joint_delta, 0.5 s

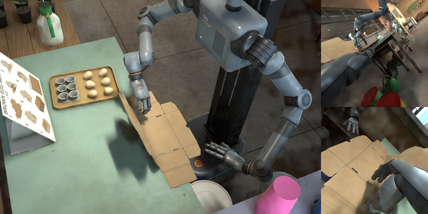R joints 31 46 -49 119 66 -59 -25, 465 -19 837, 7 4 -100, 9 99 5, 55, tips 17 15 124, 27 83 125, 6 89 125, -16 84 121. L joints -37 33 16 95 116 -79 -110, 239 342 687, 27 -49 -83, -38 74 -56, 26, tips 58 -103 74, 33 -138 102, 6 -153 101, -22 -145 96. Torso joints 644. Base. Camera 962 914 2080, -35 -54 -76, -87 49 4

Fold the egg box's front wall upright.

R577358422378436491534503t500495500i500501500m500495500r500501500 L481458449563456553511501i500499498r500500501 B500500500
